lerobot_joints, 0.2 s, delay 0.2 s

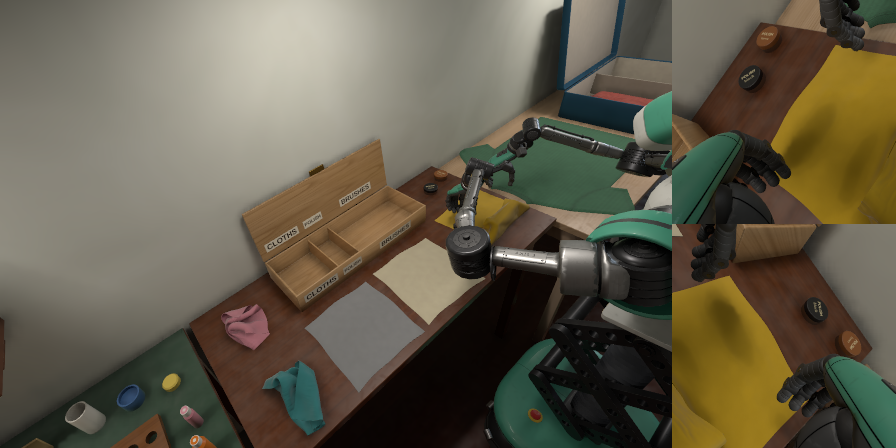R joints 53 42 -39 99 55 -85 12, 544 -197 893, -20 -9 -98, 89 41 -21, 51, tips 15 14 125, 21 79 125, 4 80 125, -12 80 122, -28 82 109. L joints 83 27 -80 92 62 -75 42, 534 11 889, -21 9 -97, -90 38 23, 51, tips 15 -14 124, 21 -80 125, 4 -80 125, -12 -80 122, -28 -82 109. Torso joints 236. Base. Camera 17 835 1692, 66 -39 -65, -61 -78 -15
{"right_j1.pos": 53.5, "right_j2.pos": 42.5, "right_j3.pos": -39.3, "right_j4.pos": 98.8, "right_j5.pos": 55.1, "right_j6.pos": -85.2, "right_j7.pos": 11.7, "right_grip.pos": 53, "right_thumb_x.pos": 14.5, "right_thumb_y.pos": 13.7, "right_thumb_z.pos": 124.5, "right_index_x.pos": 21.1, "right_index_y.pos": 79.4, "right_index_z.pos": 125.3, "right_middle_x.pos": 3.8, "right_middle_y.pos": 79.7, "right_middle_z.pos": 125.2, "right_ring_x.pos": -12.5, "right_ring_y.pos": 80.2, "right_ring_z.pos": 121.9, "right_little_x.pos": -28.0, "right_little_y.pos": 81.9, "right_little_z.pos": 109.2, "left_j1.pos": 83.1, "left_j2.pos": 26.9, "left_j3.pos": -80.1, "left_j4.pos": 91.8, "left_j5.pos": 61.7, "left_j6.pos": -75.4, "left_j7.pos": 42.1, "left_grip.pos": 53, "left_thumb_x.pos": 14.9, "left_thumb_y.pos": -14.0, "left_thumb_z.pos": 124.3, "left_index_x.pos": 20.8, "left_index_y.pos": -79.5, "left_index_z.pos": 125.3, "left_middle_x.pos": 4.2, "left_middle_y.pos": -79.8, "left_middle_z.pos": 125.4, "left_ring_x.pos": -12.4, "left_ring_y.pos": -80.4, "left_ring_z.pos": 121.6, "left_little_x.pos": -27.7, "left_little_y.pos": -82.4, "left_little_z.pos": 109.5, "t1.pos": 235.8, "forward.pos": 0.0, "left.pos": 0.0, "turn_left.pos": 0.0}

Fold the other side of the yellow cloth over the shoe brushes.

{"right_j1.pos": 51.6, "right_j2.pos": 41.0, "right_j3.pos": -39.2, "right_j4.pos": 96.3, "right_j5.pos": 49.1, "right_j6.pos": -78.2, "right_j7.pos": 15.8, "right_grip.pos": 58, "right_thumb_x.pos": 14.8, "right_thumb_y.pos": 11.6, "right_thumb_z.pos": 124.5, "right_index_x.pos": 21.2, "right_index_y.pos": 81.5, "right_index_z.pos": 125.3, "right_middle_x.pos": 3.8, "right_middle_y.pos": 81.6, "right_middle_z.pos": 125.2, "right_ring_x.pos": -12.5, "right_ring_y.pos": 82.1, "right_ring_z.pos": 121.8, "right_little_x.pos": -27.0, "right_little_y.pos": 84.4, "right_little_z.pos": 109.3, "left_j1.pos": 81.5, "left_j2.pos": 25.1, "left_j3.pos": -81.0, "left_j4.pos": 88.0, "left_j5.pos": 54.1, "left_j6.pos": -71.3, "left_j7.pos": 48.0, "left_grip.pos": 58, "left_thumb_x.pos": 15.1, "left_thumb_y.pos": -11.7, "left_thumb_z.pos": 124.3, "left_index_x.pos": 20.8, "left_index_y.pos": -81.1, "left_index_z.pos": 125.3, "left_middle_x.pos": 4.2, "left_middle_y.pos": -81.3, "left_middle_z.pos": 125.4, "left_ring_x.pos": -12.5, "left_ring_y.pos": -82.3, "left_ring_z.pos": 121.6, "left_little_x.pos": -27.8, "left_little_y.pos": -84.7, "left_little_z.pos": 109.4, "t1.pos": 235.9, "forward.pos": 0.0, "left.pos": -0.1, "turn_left.pos": 0.0}
